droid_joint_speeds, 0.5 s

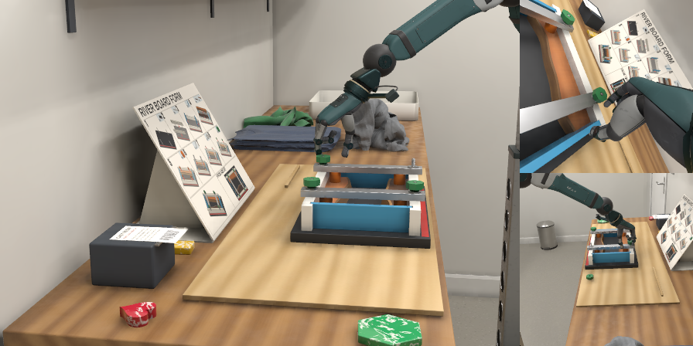R joints 67 31 92 19 -10, 313 -586 115, -9 -5 -99, 51 -86 0, 30, tips 15 15 124, 15 78 126, 6 44 74. Torso joints 595. Base. Camera 1992 -431 462, -96 -19 -23, -19 98 -1

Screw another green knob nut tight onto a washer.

[-0.08, 0.12, -0.17, -0.01, -0.45, 0.72, 0.000, -0.009, 0.003, 0.000, 0.011, 0.002, 0.001, 0.000, 0.003, 0.000, 0.000, 0.000, 0.000]
